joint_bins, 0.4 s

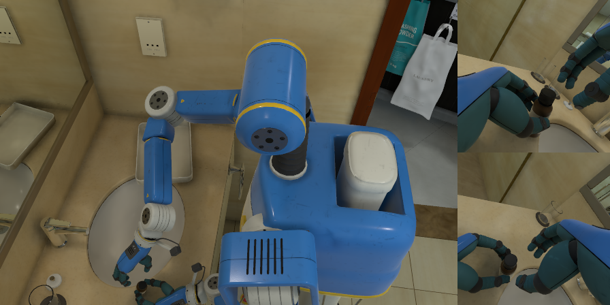R joints 72 29 -92 113 31 -61 76, 430 101 116, -1 0 -100, 77 64 0, 45, tips 15 17 124, 24 78 125, 6 76 125. L joints -12 26 -55 103 100 66 5, 419 116 48, 89 -40 -21, -41 -91 0, 23, tips 16 -25 124, 21 -64 125, 4 -63 126. Torso joints 639. Base. Camera 106 561 1274, 8 -63 -78, -99 -12 0

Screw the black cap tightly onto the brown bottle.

131 124 138 136 132 101 147 117 128 128 128 128 128 128 128 128 128 128 128 128 126 128 128 129 22 128 128 128 128 128 128 128 128 128 129 128 128 128
